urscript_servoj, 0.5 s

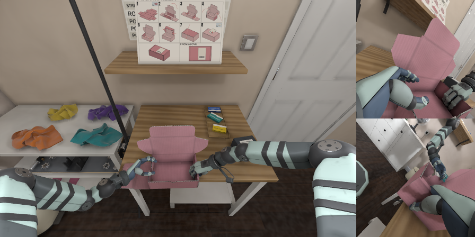R joints 98 38 45 99 12 -21 -115, 442 -98 798, 1 10 -100, -2 100 10, 5, tips 12 42 104, 18 59 105, 3 61 105, -10 61 102. L joints 84 48 25 104 -60 -3 -27, 450 115 868, 1 -98 -20, -100 0 -6, 44, tips 12 -14 104, 17 -67 107, 5 -75 105, -5 -85 102. Torso joints 715. Base. Head 0 42. Camera 134 0 1456, 74 0 -67, 0 -100 0
servoj([1.7153, 0.6631, 0.7884, 1.7286, 0.2008, -0.3705, -2.0034]) # right
rq_move(238) # right
set_thumb([0.012, 0.042, 0.104]) # right
set_index([0.018, 0.059, 0.105]) # right
set_middle([0.003, 0.061, 0.105]) # right
set_ring([-0.010, 0.061, 0.102]) # right
servoj([1.4733, 0.8448, 0.4381, 1.8186, -1.0410, -0.0499, -0.4726]) # left
rq_move(115) # left
set_thumb([0.012, -0.014, 0.104]) # left
set_index([0.017, -0.067, 0.107]) # left
set_middle([0.005, -0.075, 0.105]) # left
set_ring([-0.005, -0.085, 0.102]) # left
set_torso([0.715])
set_base([0.000, 0.000, 0.0000])
set_head([0.0017, 0.7317])

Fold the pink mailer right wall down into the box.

servoj([1.7099, 0.6190, 0.8080, 1.7148, 0.2834, -0.3379, -1.9854]) # right
rq_move(255) # right
set_thumb([0.015, 0.057, 0.098]) # right
set_index([0.018, 0.055, 0.104]) # right
set_middle([0.003, 0.060, 0.105]) # right
set_ring([-0.010, 0.060, 0.102]) # right
servoj([1.4723, 0.8437, 0.4374, 1.8135, -1.0328, -0.0513, -0.4579]) # left
rq_move(114) # left
set_index([0.017, -0.066, 0.107]) # left
set_middle([0.004, -0.076, 0.105]) # left
set_ring([-0.007, -0.083, 0.102]) # left
set_base([0.000, 0.000, -0.0002])
